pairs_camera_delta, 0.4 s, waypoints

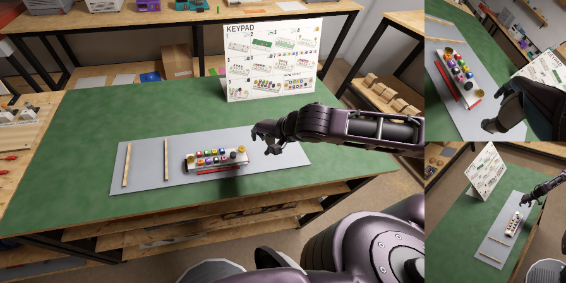R 144 10 559, 0 61 79, -48 -69 54, 30, tips 12 10 104, 13 68 105, 5 36 62, -8 34 55, -18 33 50. Base. Head -24 52. Camera 555, 0 -62 -78

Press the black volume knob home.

position x=+15 y=-5 z=-8 rotation rx=-0.8 ry=+2.8 rz=+2.9 grip=+1 thumb thumb_x=+1 thumb_y=-1 thumb_z=+0 index index_x=+0 index_y=+0 index_z=+0 middle middle_x=+0 middle_y=+0 middle_z=+0 ring ring_x=+0 ring_y=+0 ring_z=+0 little little_x=+0 little_y=+0 little_z=-1 | base forward=+0 left=+0 turn_left=+0.0 | head pan=+0.1 tilt=+0.0
